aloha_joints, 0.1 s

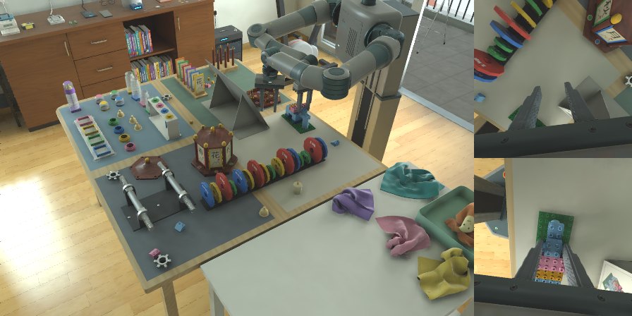R joints 76 10 -105 129 -112 86 22, 331 19 883, -1 0 -100, 98 18 -1, 41. L joints 89 35 -92 107 89 -88 -43, 578 148 1013, -1 0 -100, 91 -42 -1, 48. Torso joints 781. Base. Camera 1176 1614 2024, -22 -74 -64, -96 29 0
[1.554, 0.608, -1.610, 1.864, 1.548, -1.529, -0.744, 0.37, 1.318, 0.167, -1.840, 2.255, -1.958, 1.497, 0.390, 0.32, 0.781, 0.000, 0.000, 0.000]

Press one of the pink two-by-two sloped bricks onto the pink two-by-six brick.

[1.554, 0.608, -1.610, 1.863, 1.548, -1.528, -0.745, 0.37, 1.322, 0.169, -1.836, 2.257, -1.952, 1.498, 0.389, 0.36, 0.781, 0.000, 0.000, 0.000]
